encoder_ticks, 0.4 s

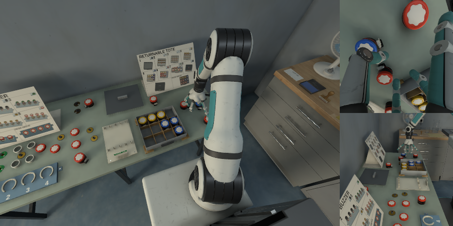R joints 22 43 103 1 36 -115, 546 -197 888, -2 2 -100, -4 100 2, 61, tips 0 -39 147, 108 -35 133, 23 31 147, -22 31 147, -113 -36 129. Torso joints 752. Base. Camera 11 162 1687, 54 -19 -82, -33 -95 0
2303,2534,3218,2059,2455,735,61,0,-39,147,108,-35,133,23,31,147,-22,31,147,-113,-36,129,752,0,0,2048

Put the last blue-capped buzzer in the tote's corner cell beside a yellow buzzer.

2343,2616,3067,2048,2508,426,61,0,-39,147,112,-36,129,23,31,147,-23,31,147,-112,-36,130,752,0,0,2048
